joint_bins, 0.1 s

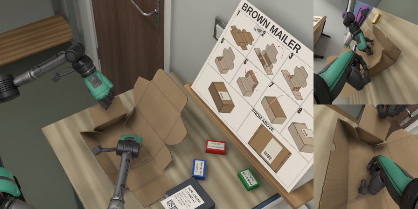R joints 74 44 -80 97 77 -47 -12, 528 -60 798, 2 1 -100, 48 88 2, 24, tips 18 19 106, 17 71 107, 6 44 74, -10 40 66, -22 39 60. L joints 50 29 -25 102 68 -89 -52, 533 104 918, 26 1 -96, -5 100 -1, 0, tips 18 -34 107, 20 -48 106, 7 -45 63, -10 -42 56, -22 -42 52. Torso joints 211. Base. Camera 153 -888 2083, 34 57 -74, 85 -52 -1

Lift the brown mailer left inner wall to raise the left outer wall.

128 128 128 128 128 128 128 80 128 128 128 128 128 128 128 128 128 128 128 128 128 128 128 123 132 135 126 136 129 121 0 128 130 129 128 125 130 128 128 129 128 129 129 128 128 129 128 128 128 128
